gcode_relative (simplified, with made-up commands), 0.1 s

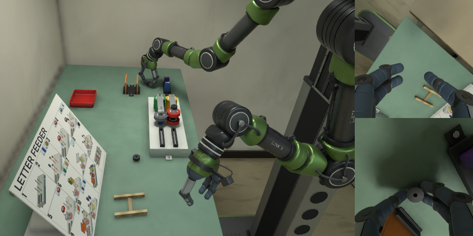R 473 -689 26, 0 0 -100, -87 48 0, 21, tips 0 -19 146, 12 19 147, -12 19 147. L 358 256 178, 0 0 -100, 83 55 0, 34, tips 0 26 146, 12 -25 146, -12 -25 147. Base. Camera 513 773 773, -13 -82 -55, -99 9 9

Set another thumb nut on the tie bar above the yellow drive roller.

T1 G91 G1 X-5.7 Y17.0 Z11.2 A0.0 B0.0 C3.4 S6.3
T1 M100 (thumb) 0.0 3.3 -0.7
T2 G91 G1 X0.0 Y0.0 Z0.0 A0.0 B0.0 C0.0 S33.7
